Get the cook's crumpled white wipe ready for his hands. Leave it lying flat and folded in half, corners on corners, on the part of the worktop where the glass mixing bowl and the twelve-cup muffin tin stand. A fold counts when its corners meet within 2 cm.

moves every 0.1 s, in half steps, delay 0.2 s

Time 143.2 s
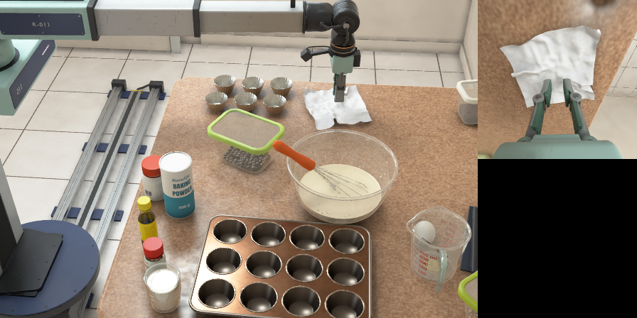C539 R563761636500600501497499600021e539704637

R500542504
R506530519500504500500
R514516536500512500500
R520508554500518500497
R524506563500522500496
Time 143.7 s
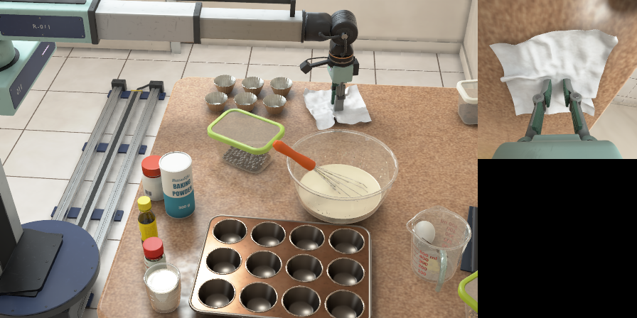C539 R563768637500600501488499599022e538711638

R527506571500524500508
R527506571500526500500
R525506566502524501500
R521506557504520500526
R515504541514514498500
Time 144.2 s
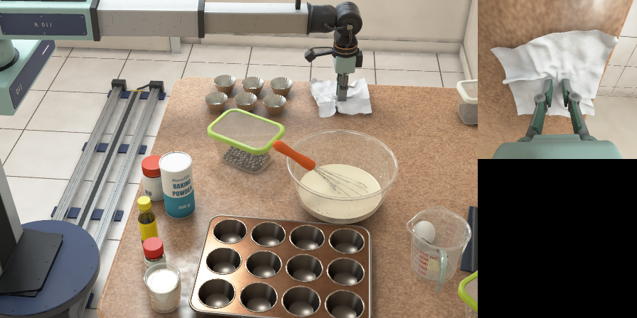C539 R568768650500600500504500600018e543711650

R510502529524506496539
R505500525529502496500
R505500527529500496535
R504502533514500498500
R505510536498500499515
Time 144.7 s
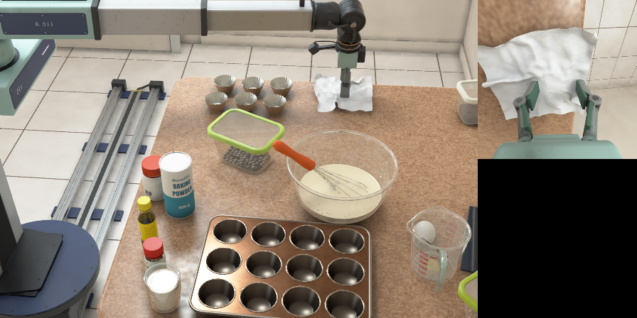C539 R571769659501599511513489599070e545711653

R505518534481500502500
R504524529469500505500
R504526520462500505500
R501526512457500506500
R502526510454500506500
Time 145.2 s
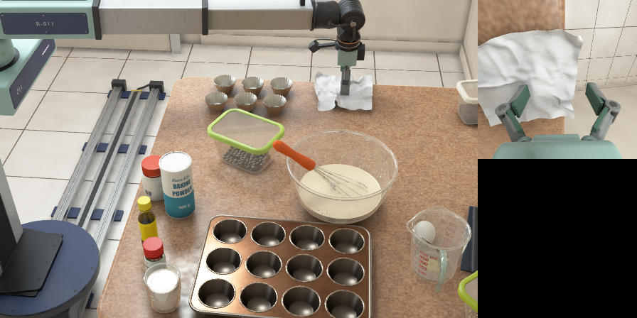C539 R572771666501600508513492599096e546713660

R502524510453502506496
R502524510452500507500
R501522507453500506492
R501522507453500506500
R501524507454500506493
